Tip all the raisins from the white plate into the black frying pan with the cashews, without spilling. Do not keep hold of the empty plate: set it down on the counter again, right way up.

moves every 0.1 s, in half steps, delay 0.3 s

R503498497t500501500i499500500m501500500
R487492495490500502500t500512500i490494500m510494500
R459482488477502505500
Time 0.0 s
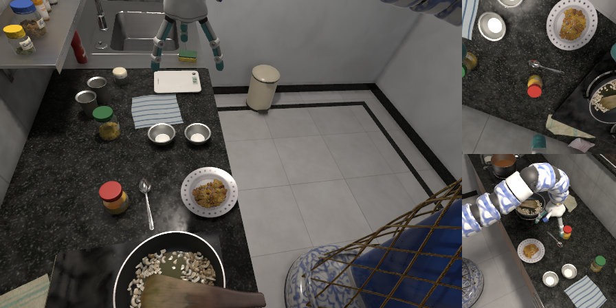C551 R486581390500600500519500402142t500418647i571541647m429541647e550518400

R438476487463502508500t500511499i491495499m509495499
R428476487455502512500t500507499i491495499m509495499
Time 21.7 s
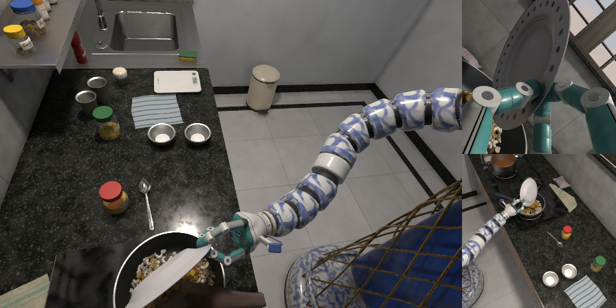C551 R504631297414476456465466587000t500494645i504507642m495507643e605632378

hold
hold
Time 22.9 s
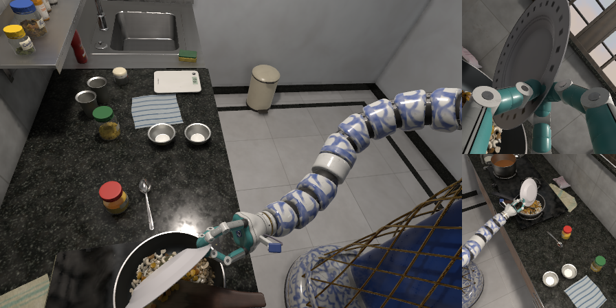C551 R504631297414476456465466587000t500494645i504507642m495507644e605632378

hold
hold
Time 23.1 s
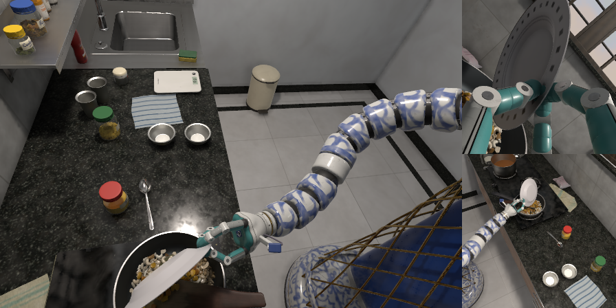C551 R504631297414476456465466587000t500494645i504507642m496507643e605632378

hold
hold
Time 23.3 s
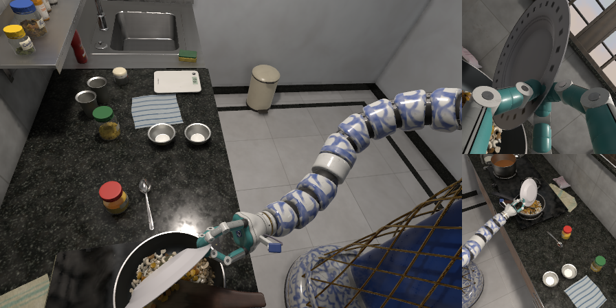C551 R504631297414476456465466587000t500494645i504507642m496507643e605632378

Rt500528479
hold
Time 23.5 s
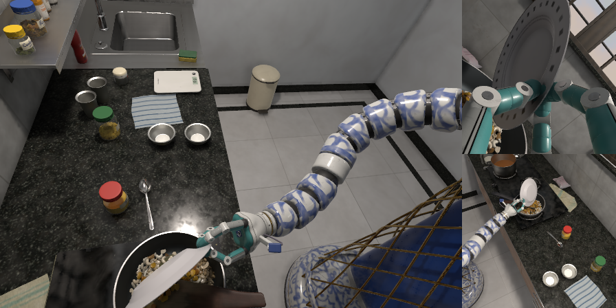C551 R504631297414476456465466587000t500494645i503507642m496507643e605632378

hold
hold
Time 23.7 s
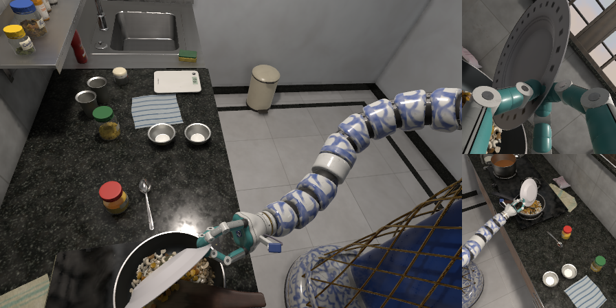C551 R504631297414476456465466587000t500494645i504507642m496507643e605632378

hold
R507498505487504497500
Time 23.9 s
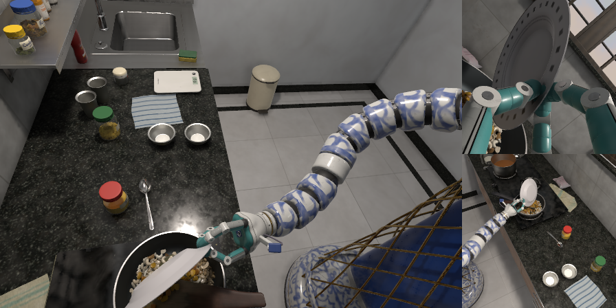C551 R504631297414476456465466587000t500494645i504507642m496507643e605632378

R511496512472508492500
R515494521461512488500
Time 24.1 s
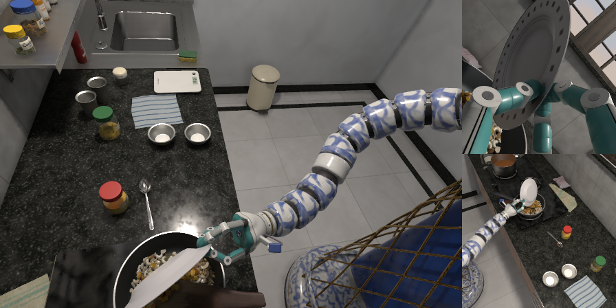C551 R504631297414476456465466587000t500494645i503507642m496507643e605632378

R516492529454514487500
R518492535454514487500
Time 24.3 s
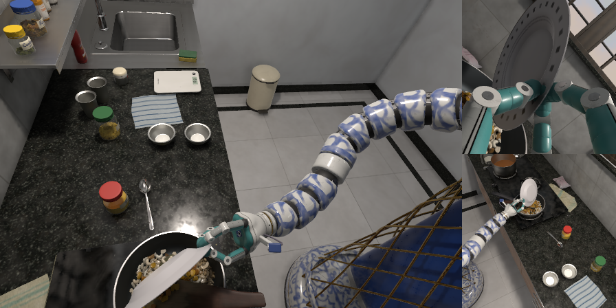C551 R504631297413476456465467588000t500494645i504507642m496507643e605632378

R521490539452514488500
R522490538454512487500
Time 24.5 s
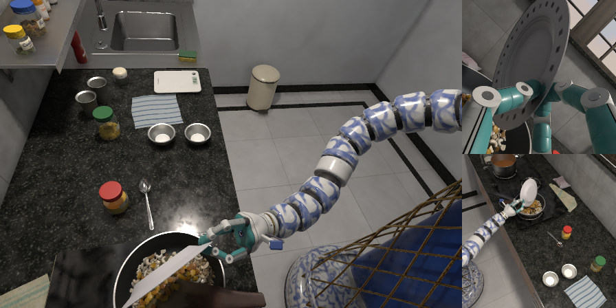C551 R505631298411475461466477591000t500494645i504507642m495507643e607634377

R523490542452514488500
R522492546454514487500
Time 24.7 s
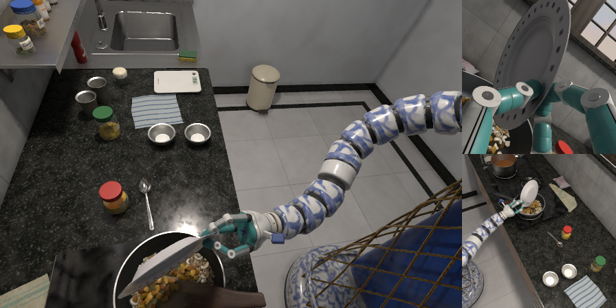C551 R506630301409474468470490595000t500494645i503507642m496507643e610637376

R522496546454514487500
R522496546454514487500
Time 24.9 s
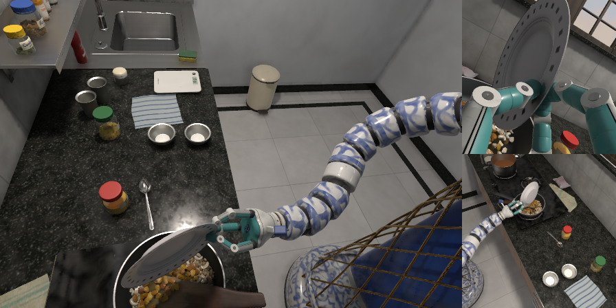C551 R508630304407474475473504596000t500494645i504507642m496507643e613638375

R523496550452514488500e544518486
R522500555452514488500e547518488
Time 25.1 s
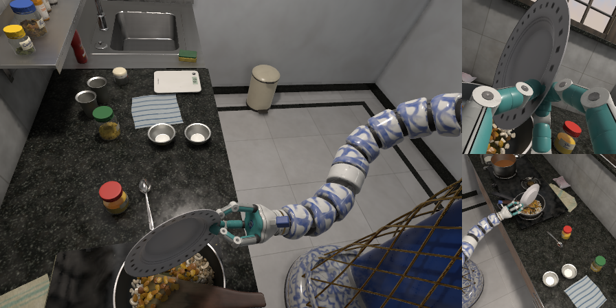C551 R509629309405475482477517596000t500494645i504507642m495507644e616640374

R522502557454514487500
R522506555454514487500
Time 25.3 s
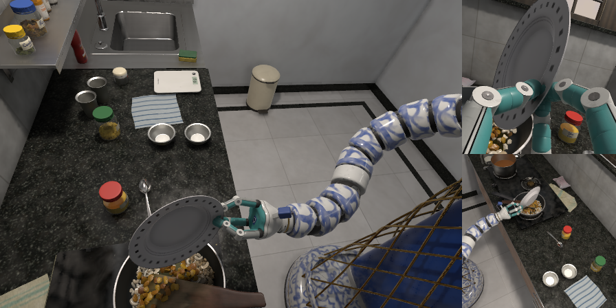C551 R511629312404477488481529594000t500494645i504507642m495507644e619641374

R522508557454514487500
R523514559454514487500
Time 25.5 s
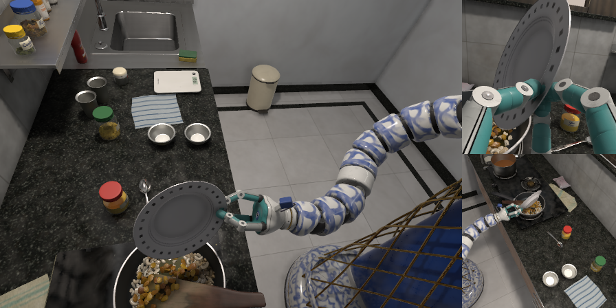C551 R513629317402479495486542590000t500494645i504507642m495507644e623642373

R523518560454514487500
R523524560452514488500
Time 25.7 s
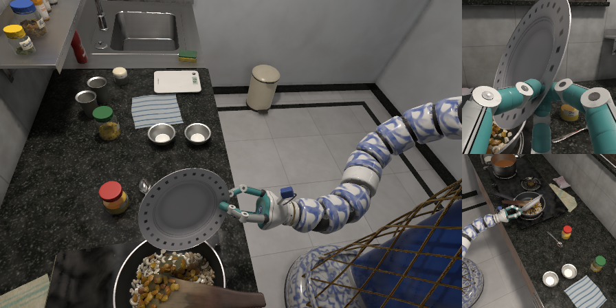C551 R514630322401483501491553584000t500494645i504507642m495507644e627643372

R522528563452514488500e551514489
R522536565454514487500t500528478e553516489
